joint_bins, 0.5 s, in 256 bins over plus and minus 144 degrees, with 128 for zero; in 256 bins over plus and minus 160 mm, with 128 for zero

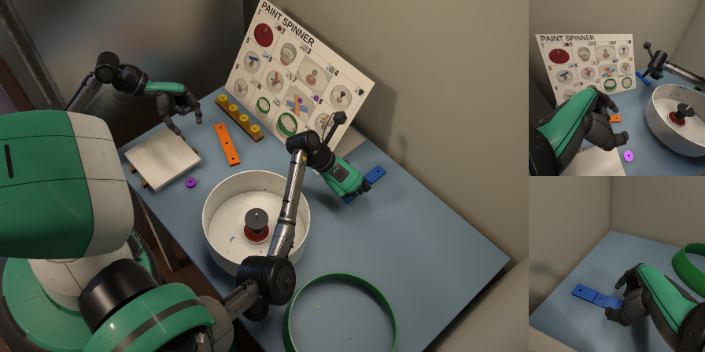R joints 56 -1 -43 60 -15 -99 128, 659 -109 56, 50 1 -87, 3 -100 0, 25, tips 15 19 124, 15 75 125, 6 43 74, -10 40 66, -21 39 60. L joints -1 38 26 135 78 -84 32, 383 226 193, -5 -64 -76, -100 9 -1, 27, tips 15 -18 124, 15 -76 126, 6 -44 74, -10 -40 66, -21 -39 60. Torso joints 278. Base. Camera 56 -438 1096, 35 40 -85, 76 -65 1

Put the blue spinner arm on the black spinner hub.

128 128 128 127 128 128 129 67 128 128 128 128 128 128 128 128 128 128 128 128 128 128 128 128 128 128 128 128 128 128 70 128 128 128 128 128 128 128 128 128 128 128 128 128 128 128 128 128 128 128
